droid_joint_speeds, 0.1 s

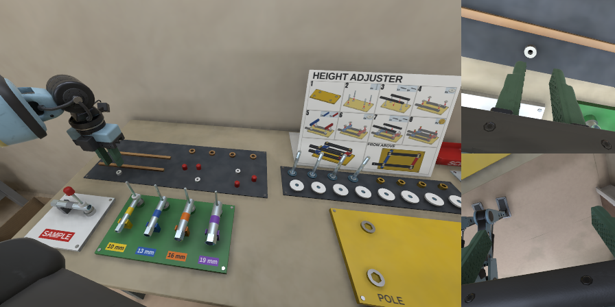R joints 58 124 -10 109 126 -98 10, 322 -500 1098, 0 0 -100, 0 -100 0, 110. L joints 128 79 -97 102 -88 89 -146, 464 476 867, 0 -1 -100, 19 -98 1, 27. Torso joints 339. Base. Head 18 43. Camera 215 26 1246, 70 23 -68, 31 -95 0

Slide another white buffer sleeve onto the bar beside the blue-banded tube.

[0.00, 0.00, 0.00, 0.00, 0.00, 0.00, 0.00, 0.00, -0.16, -0.03, -0.07, -0.11, -0.06, -0.22, -0.08, 0.75, 0.000, 0.000, 0.000, 0.00, 0.00, 0.00]
